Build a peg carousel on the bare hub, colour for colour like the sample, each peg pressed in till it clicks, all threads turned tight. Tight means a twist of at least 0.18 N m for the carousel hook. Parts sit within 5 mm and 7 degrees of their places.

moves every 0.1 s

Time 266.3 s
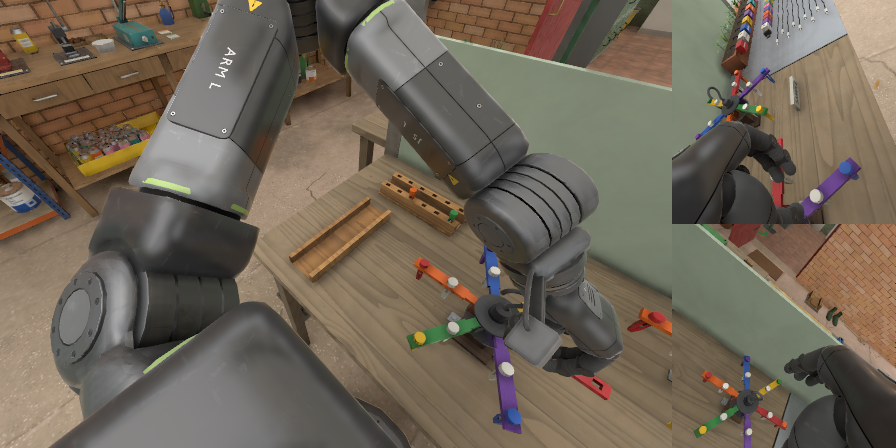C549 R630517256500600500571500571096t515488623i521606624m504606625r487607622l472604602e625523185 L566588282498600501408498539027t515474624i524433625m506432625r490459565l479461559e492508342 E545548

L496494553500484500500r500501501e464504513
L496498553500484500500e467506511
L496501553501484500500
L496504553501484500500
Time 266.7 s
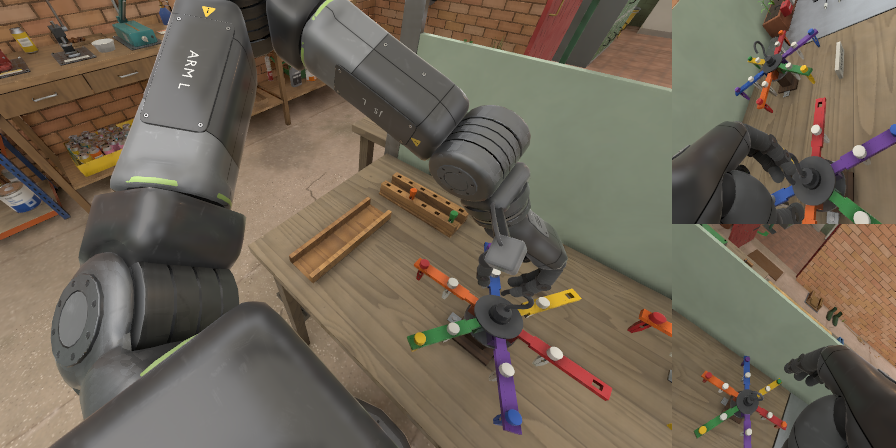C549 R630517256500600500571500571096t515488623i521606624m504606625r487607622l472604602e625524184 L564587305498600500401498516027t515474624i524433625m506432625r490460566l479461560e478511347 E545548

L496506553500484500500
L496508553500485499500
L495509552501485499500
L495509552501484500500e484520508
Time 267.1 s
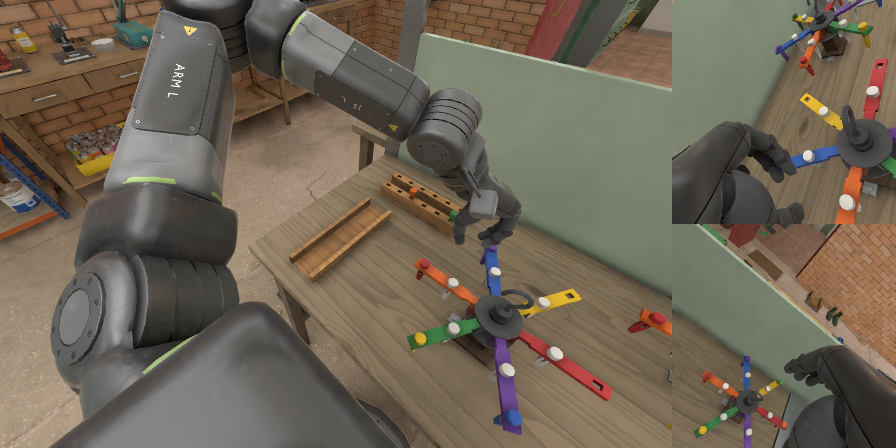C549 R630517256500600500571500571096t515488623i521606624m504606625r487607622l472604602e625524184 L563591328499600500400499492027t515474624i524433625m506432625r490460566l479461560e468517350 E545548

L496509551501484500500e487518507
L496509552500484500500e490512504
L496509552500485499500e492514504
L496510551501485499500e493518505
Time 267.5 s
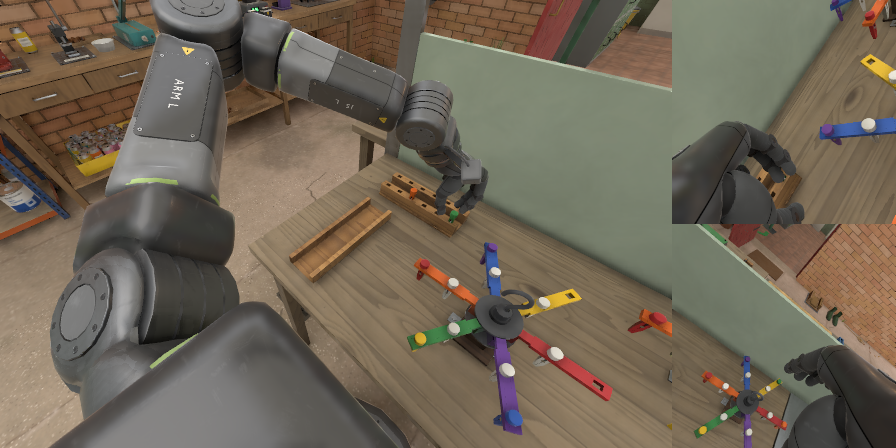C549 R630517256500600500571500571096t515488623i521606624m504606625r487607622l472604602e625524184 L561595350499600499405499469027t515474624i524433625m506432625r490460566l479461560e463524353 E545548

L496512551501485500500e498517505
L496513550500485500500e502513504
L497514549501485499500e506510503
L496517549501484499500e509510503
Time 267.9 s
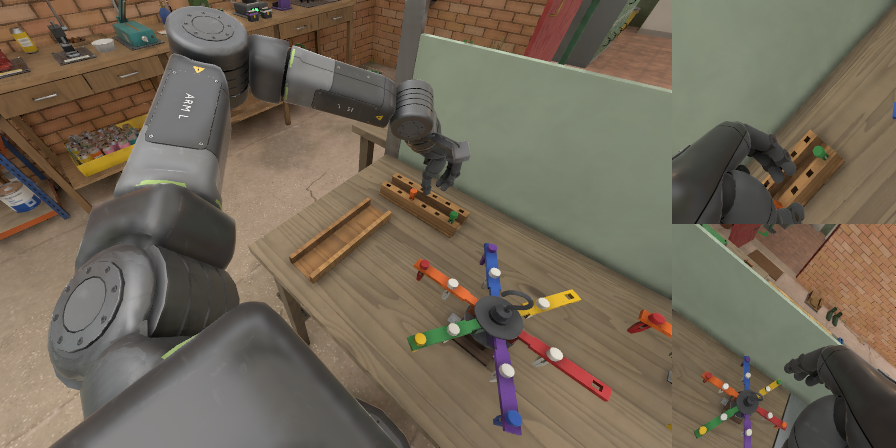C549 R630517256500600500571500571096t515488623i521606624m504606625r487607622l472604602e625524184 L560601372500600499414499448027t515474624i524433625m506432625r490460566l479461560e464530354 E545548

L496517549500485500500e512511503
L496518547500486500500e513509502
L497522538501488500500e513515503
L498522526501492499500e509521504
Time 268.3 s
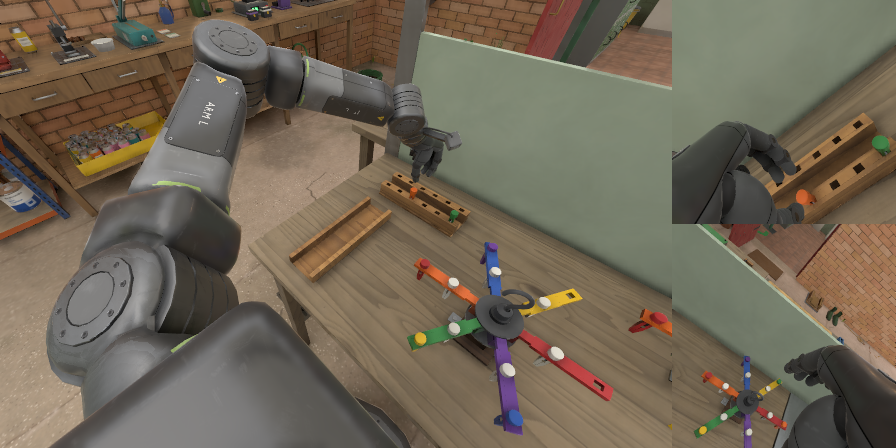C549 R630517256500600500571500571096t515488623i521606624m504606625r487607622l472604602e625523184 L559610392500600499427499432027t515474624i524433625m506432625r490460566l479461560e469535356 E545548

L498522514501496499500e505519503
L499519504501498500500
L500510499
hold
